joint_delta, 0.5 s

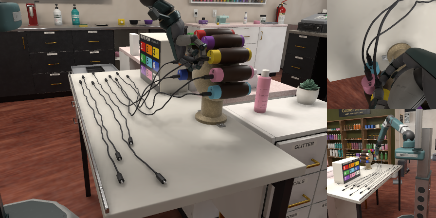R joints 31 51 92 0 -152, 639 -377 224, 64 -71 -31, 3 42 -91, 2, tips 18 33 107, 20 56 109, 7 45 63. Torso joints 787. Camera 254 -1035 370, 34 87 -36, 93 -36 2

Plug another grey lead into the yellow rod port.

R499503493502500498t502523484i505475478m500500500
